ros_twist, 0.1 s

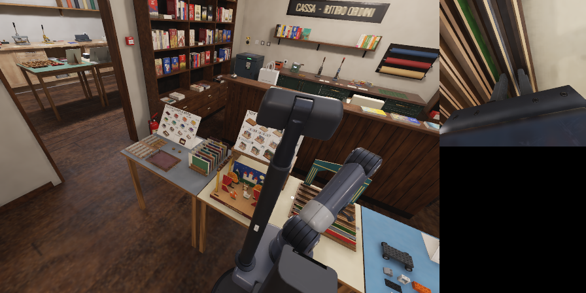R 436 -172 26, 0 0 -100, -100 3 0, 24. Base. Camera -453 137 972, 73 36 -58, 49 -87 9

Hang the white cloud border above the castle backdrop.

twist: {linear: {x: -0.001, y: 0.007, z: -0.008}, angular: {x: 0.00, y: 0.00, z: 0.00}}
gripper: {position: 0.024}
cmd_vel: {linear: {x: 0.000, y: 0.000}, angular: {z: 0.00}}
